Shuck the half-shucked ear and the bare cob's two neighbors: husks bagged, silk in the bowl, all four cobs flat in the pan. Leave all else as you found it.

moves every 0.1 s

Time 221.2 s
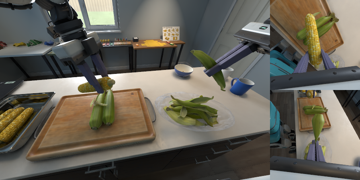C541 R572546326446584506515502599002e635532266 L472557320523597499531493595046e412486259 E488541

R516524505496503478500 L448512492504517506500
R516525505496503478500 L448512492504517505500e472507483
R516526505496503478500 L448513492503516505500e473508482
R516528504496503478500 L448512493504516505500e474510482
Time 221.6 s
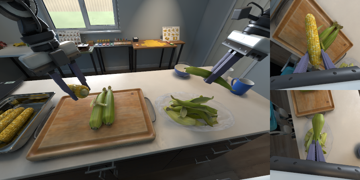C541 R579557328477597503520502598002e632530274 L449563316516599500555491583046e399490252 E488541

R514532503496503478500 L448513493504516505500e471517482
R512535503496503479500 L449512493504516506500e470522482
R509538503497502481500 L449513493504517506500e474521480
R505541502497502484540 L449512493504517505500
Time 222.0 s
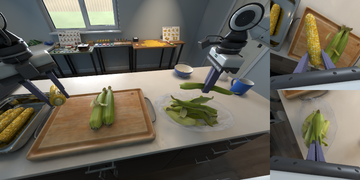C541 R584572330508600497525501597002e627531280 L426569313509600503575491566046e387499243 E488541

R502543500497502487540 L449512493504516505500e476524477
R501540499498502489540 L448512493504516505500
R500524500500501493536 L448512493504516505500
R500507500 L449512493504516505500
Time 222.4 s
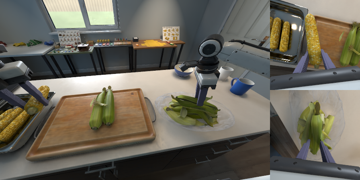C541 R585588330525597493527500596042e624535285 L403575310504600508589493545046e377509233 E488541

L449512493504517505500
L449512494505517505500
L449512494505516505500
L453511494504515505500
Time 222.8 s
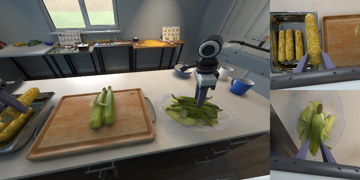C541 R585588330525597494527499596044e624535285 L380581307500599514598497520046e372518223 E488541

R500500500 L471506496503510504500
hold
hold
hold
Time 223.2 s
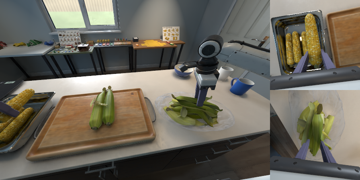C541 R585588330525597494527499596044e624535285 L372582306498599516599500512046e371520220 E488541

L500499500
L500499500
R500487500500499502500e500492499
R500464500500499504500e502480496
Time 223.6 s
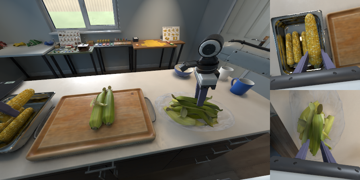C541 R585586330524597494526500596044e624533285 L372582306498599516599500512046e371520220 E488541

R493451499501499507500e501474496
R480451498502498508500e496470499
R463462497502497508500e489468505
R447476497502498508500e482473512
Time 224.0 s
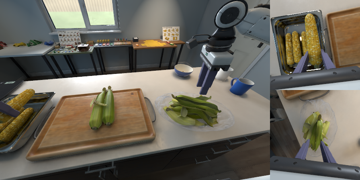C541 R576566329513599497524500597044e622521285 L372582306498599516599500512046e371520220 E488541

R437488496501498508500e477480518
R434494495501498507500
R433496495501499507500
R433497495501498507500
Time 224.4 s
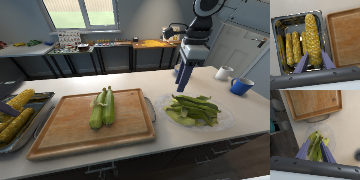C541 R547562327503600499521500598044e610513294 L373582306498599516599500512046e371520220 E488541

R433497495501498508500e466491520
R433497495502498508500e463490518
R433496495502498508500e462492516
R433496495501498508500e460494515
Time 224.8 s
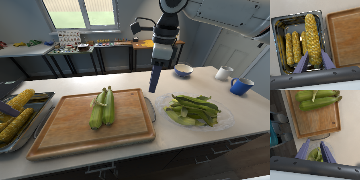C541 R518560325492600501518500598044e593509302 L373582306498599516599500512046e371520220 E488541

R434498496501499508500e458495513
R434502498502499508500e456503513
R437509500502498507500
R442516502502498507500
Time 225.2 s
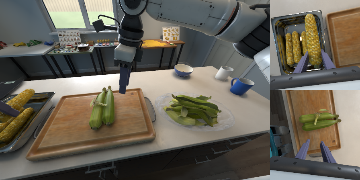C541 R489561323483598502516500599044e574509308 L373582306498599516599500512046e371520220 E488541

R447522505502499507500
R450527507501499506500
R462522507501499504500
R483511504
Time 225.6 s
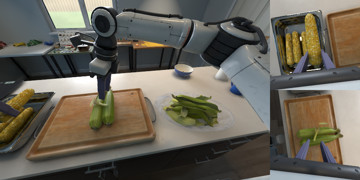C541 R468571325475597503514500599044e558515310 L373582306498599516599500512046e371520220 E488541

R497503502501500502500
hold
hold
hold
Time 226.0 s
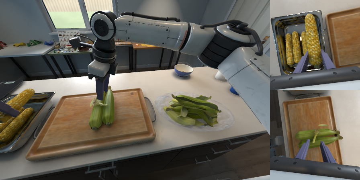C541 R467572326474596504514500599044e558516310 L373582306498599516599500512046e371520220 E488541

R498513500499504495492e486499499 L500515500
R495525499498508490500e472500497 L501531500
R492530499498509489500e467504496 L500538500500500499500
R494528500498508490500 L500535500500500499500e498514502
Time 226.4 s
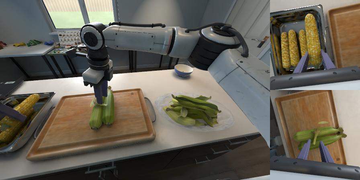C541 R465581325486599503523500597036e549517309 L373594306498599516599500512046e370523220 E488541

R497522500499505494500 L501525500500500500500e498514501
R498517500 L501517499
R499514500 L501513500
R499513500500500500464 L500514500
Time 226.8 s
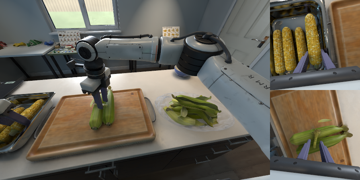C541 R464589325491600503527500596036e544521309 L373603306498599516599500512046e370527221 E488541

R499508500 L499514500
L500516500500500500510
L501511500500500500506
hold
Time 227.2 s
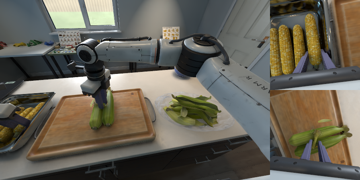C541 R464590326491600504527499596013e543521309 L372608306498599515599500512055e370528222 E488541

hold
hold
hold
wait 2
R501485499 L501489500
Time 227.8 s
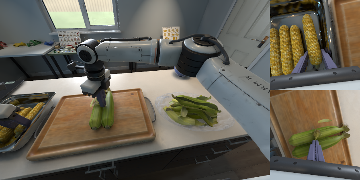C541 R463591326491600504527499596000e543521309 L373609306498599516599500512052e370528222 E488541

R501466499 L501476500
R501455500 L501462500
R503455501500501500500e500477493 L500454500
R509458507502503501500e507477495 L500450500
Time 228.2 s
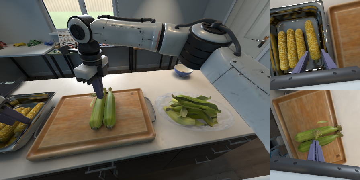C541 R464573326491600503528499596000e543513307 L373594306498599516599500512052e370526220 E488541

R518462514504506502500e519478497 L504448500500500500508
R532469524507510504500 L513448500
R543477533509513506500 L523451500500499500500e505480506
R549485538510515507500 L533458500501499500500
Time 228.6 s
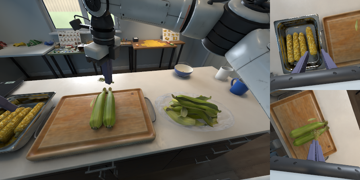C541 R477560336486598515541492591000e558506307 L378571306498599517599500512053e371519221 E488541

R552490539510515506500 L541464500501499501500
R552492538510515506500 L546468500501498500500
R552491539511516506500e547500492 L548470500502498500500
R552492539511516506500e545499488 L548472500502499500500
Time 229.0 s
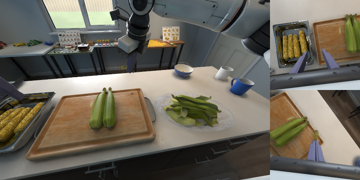C541 R500555353483592534563484576000e581506305 L398556306497598519599500515060e374511225 E488541

R552492538511516506500 L544474500501499500500
R553495539511515506500 L527484500
R553497539511515506500 L509495500500500499500
R553500538510515505500
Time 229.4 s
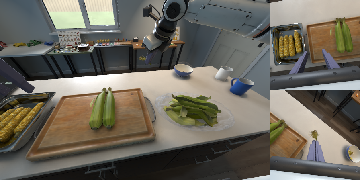C541 R523553370484583553580480556000e599510300 L410549306496598520599500516060e377505230 E488541

R553502538510515505500e528512487 L499501500
R554506538510515506500e526513487
R554508537510515506500e523515488
R553511537510514505500e519516490
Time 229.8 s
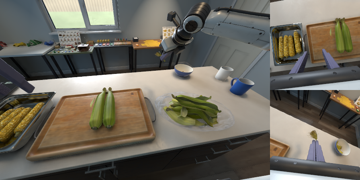C541 R547555387491573567592481533000e611516294 L410549306497598520599500516060e377506230 E488541

R552513536510514505500e516517492
R552516535510514505500e513516493
R552518535510513505500
R552519535510513505500
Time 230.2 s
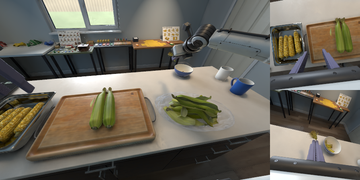C541 R570562403500562578598486511000e617524291 L410549306497598520599500516060e377506230 E488541

R552519534509513505500
R552519534509513505500
R551519534510513506500e495514507
R551519534510513506500e490512511
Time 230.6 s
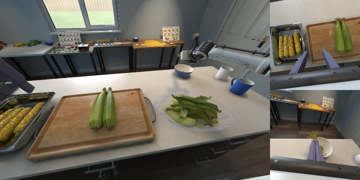C541 R594571418512552585599494490000e616531293 L410549306497598520599500515060e377506230 E488541

R548518531509512505500
R529511519505508503500
R508503507502503501500
hold
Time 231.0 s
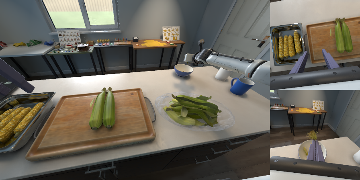C541 R607576427520545587597500478000e613535296 L410549306497598520599500516060e377506229 E488541

hold
R499500500
hold
hold
hold
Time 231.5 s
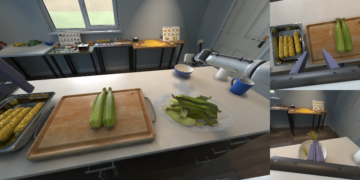C541 R607575427520545587597500478000e613535296 L410549306497598520599500516060e377506230 E488541

R502511503
R503522506
R503527506
R503526506500500500540
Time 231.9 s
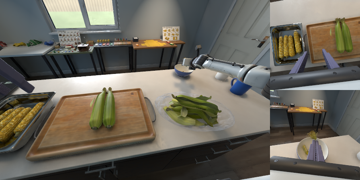C541 R608585429520545587597500478000e610538298 L410549306497598520599500515060e377506229 E488541

R504525506500500500540
R503524505500500500540
R502515503500500500540
R501505501500500500540
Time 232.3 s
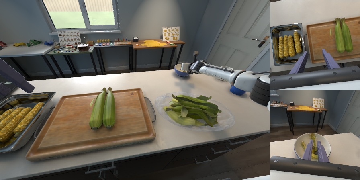C541 R609593431520545587597500478028e607543300 L410549306497598520599500515060e377506229 E488541

R500500500500500500528
hold
R500500500
hold
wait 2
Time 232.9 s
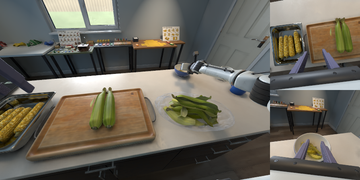C541 R609593431520545587598500478046e606543300 L410549306497598520599500516060e377506230 E488541

R497485487
R494469475e530481479
R494459469498499500500e530476477
R494458469495498500500e525476477 Le500497499
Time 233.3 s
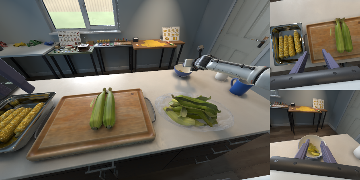C541 R607580421519547586598500479046e616538293 L410549306497598520599500515060e377506230 E488541

R493457468491497500500
R492460465488495500500
R490467462485493501500
R489478459483493501500
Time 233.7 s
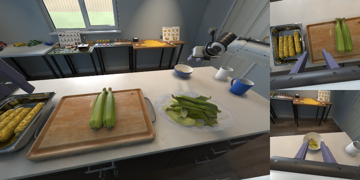C541 R603564405512562577599497487046e624529285 L410549306497598520599500516060e377505229 E488541

R489485460483493501500
R489489460483493501500
R489491459482492501500
R488493458482492501500
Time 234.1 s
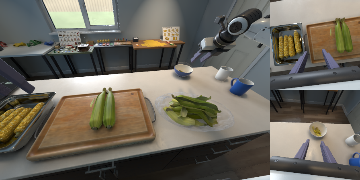C541 R599559387504580560600496499046e626525281 L410549306497598520599500516060e377505229 E488541

R488492456482493501500e500489496
R488491453483493500500e500490497
R487490450484493500500e502491494
R487490447485494501500e503494494
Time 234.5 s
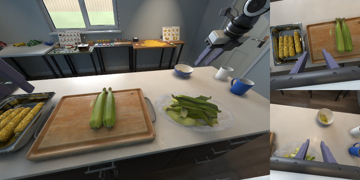C541 R593555366499592540599497510046e627521278 L410549306497598520599500515060e377505229 E488541

R487491447487496501500e505497491
R488491448490497501500
R488491449493497500500
R488492452494497500500
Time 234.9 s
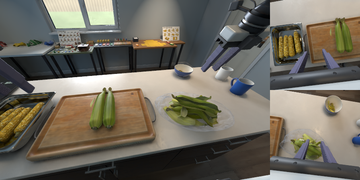C541 R588551344497596529599499515046e631521273 L410549306497598520599500515060e377505229 E488541

R493495470
R498498490 L500500500
hold
R499500500
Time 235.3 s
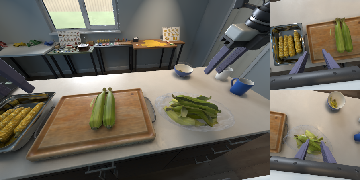C541 R587550339496596526599499516046e632522271 L410549306497598520599500516060e377505229 E488541

hold
hold
hold
hold
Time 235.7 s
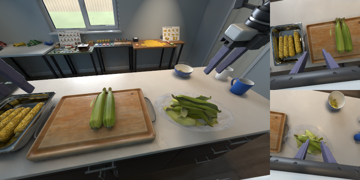C541 R587550339496596526599499516046e632522271 L410549306497598520599500516060e377505229 E488541

hold
hold
hold
hold
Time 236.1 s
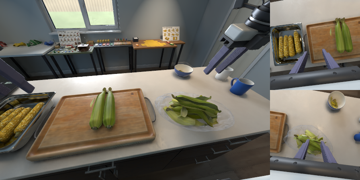C541 R587550339496596526599499516046e632522271 L410549306497598520599500516060e377505229 E488541

done
